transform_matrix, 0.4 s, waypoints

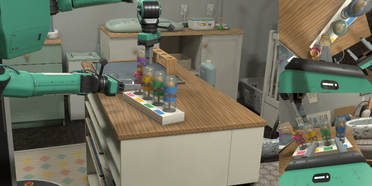R 604 9 974, 67 73 -14, 74 -67 0, 64. L 620 147 1039, 0 0 -100, -19 -98 0, 0. Base. Camera 1116 -1316 1385, -33 90 -30, 94 35 1
right matrix: 0.092 0.739 0.667 0.604 0.106 -0.674 0.731 0.009 0.990 0.004 -0.140 0.974; gripper: 0.064
left matrix: 0.981 -0.192 0.001 0.620 -0.192 -0.981 0.003 0.147 0.001 -0.003 -1.000 1.039; gripper: 0.000
base: 0.000 0.000 0.000

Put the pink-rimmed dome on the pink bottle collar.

right matrix: 0.093 0.739 0.667 0.605 0.107 -0.674 0.731 0.009 0.990 0.003 -0.141 0.974
left matrix: 0.981 -0.192 0.000 0.618 -0.192 -0.981 0.003 0.150 -0.001 -0.002 -1.000 1.047; gripper: 0.040
